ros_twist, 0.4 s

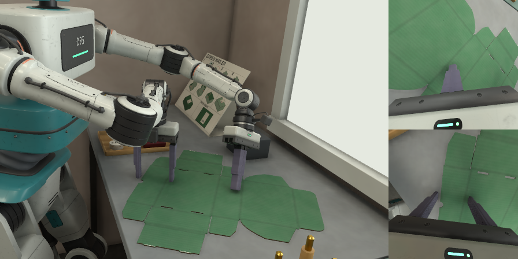R 344 56 15, 5 -1 -100, 100 -7 5, 90. L 585 44 18, -3 -48 -88, -62 -68 39, 0. Base. Camera 515 -913 536, -6 93 -35, 99 10 8

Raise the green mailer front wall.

right_twist: {linear: {x: 0.024, y: -0.001, z: 0.009}, angular: {x: 0.00, y: -0.02, z: -0.01}}
right_gripper: {position: 0.090}
left_twist: {linear: {x: 0.000, y: 0.000, z: -0.004}, angular: {x: 0.01, y: 0.00, z: 0.00}}
left_gripper: {position: 0.000}
cmd_vel: {linear: {x: 0.000, y: 0.000}, angular: {z: 0.000}}
